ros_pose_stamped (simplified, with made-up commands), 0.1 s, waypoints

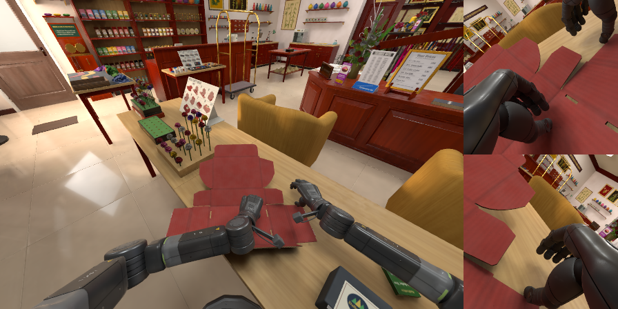R 509 -263 831, 46 6 -88, 88 10 47, 52, tips 15 13 125, 21 80 125, 4 80 126, -12 81 122, -27 83 109. L 434 -86 824, 35 -12 -93, -87 31 -37, 11, tips 15 -34 125, 21 -59 125, 4 -60 125, -12 -60 121, -28 -62 110. Base. Head 2 38. Camera 95 1 1399, 77 2 -64, 3 -100 0
right_pose: {position: {x: 0.5085, y: -0.2627, z: 0.8306}, orientation: {x: 0.645, y: 0.725, z: 0.182, w: 0.159}}
right_gripper: {position: 0.0520}
right_thumb: {thumb_x: 0.0147, thumb_y: 0.0134, thumb_z: 0.1245}
right_index: {index_x: 0.0211, index_y: 0.0804, index_z: 0.1253}
right_middle: {middle_x: 0.0039, middle_y: 0.0805, middle_z: 0.1255}
right_ring: {ring_x: -0.0125, ring_y: 0.0812, ring_z: 0.1218}
right_little: {little_x: -0.0273, little_y: 0.0825, little_z: 0.1090}
left_pose: {position: {x: 0.4336, y: -0.0856, z: 0.8243}, orientation: {x: -0.567, y: 0.801, z: -0.154, w: 0.112}}
left_gripper: {position: 0.0106}
left_thumb: {thumb_x: 0.0148, thumb_y: -0.0339, thumb_z: 0.1248}
left_index: {index_x: 0.0209, index_y: -0.0593, index_z: 0.1251}
left_middle: {middle_x: 0.0041, middle_y: -0.0598, middle_z: 0.1252}
left_ring: {ring_x: -0.0123, ring_y: -0.0601, ring_z: 0.1213}
left_little: {little_x: -0.0276, little_y: -0.0618, little_z: 0.1095}
base: {forward: 0.0000, left: 0.0000, turn_left: 0.000}
head: {pan: 0.030, tilt: 0.658}

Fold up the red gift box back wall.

right_pose: {position: {x: 0.5140, y: -0.2694, z: 0.8396}, orientation: {x: 0.645, y: 0.725, z: 0.181, w: 0.159}}
right_gripper: {position: 0.0540}
right_thumb: {thumb_x: 0.0144, thumb_y: 0.0114, thumb_z: 0.1246}
right_index: {index_x: 0.0211, index_y: 0.0808, index_z: 0.1253}
right_middle: {middle_x: 0.0039, middle_y: 0.0808, middle_z: 0.1255}
right_ring: {ring_x: -0.0125, ring_y: 0.0810, ring_z: 0.1218}
right_little: {little_x: -0.0273, little_y: 0.0826, little_z: 0.1089}
left_pose: {position: {x: 0.4338, y: -0.0857, z: 0.8231}, orientation: {x: -0.566, y: 0.802, z: -0.153, w: 0.110}}
left_gripper: {position: 0.0108}
left_thumb: {thumb_x: 0.0150, thumb_y: -0.0340, thumb_z: 0.1248}
left_index: {index_x: 0.0213, index_y: -0.0593, index_z: 0.1252}
left_middle: {middle_x: 0.0041, middle_y: -0.0600, middle_z: 0.1254}
left_ring: {ring_x: -0.0123, ring_y: -0.0600, ring_z: 0.1213}
left_little: {little_x: -0.0275, little_y: -0.0618, little_z: 0.1096}
base: {forward: 0.0001, left: 0.0001, turn_left: -0.001}
head: {pan: 0.038, tilt: 0.658}
